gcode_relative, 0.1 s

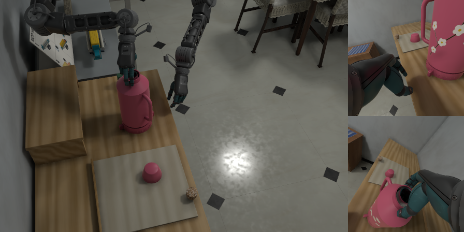R 558 -29 285, 0 0 -100, 95 -32 0, 66, tips 13 4 124, 24 85 125, 6 85 125, -10 43 56. L 514 140 52, 1 -42 -91, -100 -3 0, 22, tips 15 -21 125, 15 -72 125, 6 -43 74, -10 -40 66. Base. Camera 1627 -118 1263, -64 16 -75, 24 97 0

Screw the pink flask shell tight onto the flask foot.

T1 G91 G1 X0.0 Y0.0 Z0.0 A0.0 B0.0 C0.0 S78.3
T1 M100 (thumb) 0.4 -4.1 0.0
T1 M100 (index) 0.0 4.5 0.0
T1 M100 (middle) 0.0 4.8 0.0
T1 M100 (ring) 0.0 -1.6 3.0
T2 G91 G1 X0.0 Y0.0 Z0.0 A0.0 B0.0 C0.0 S21.5
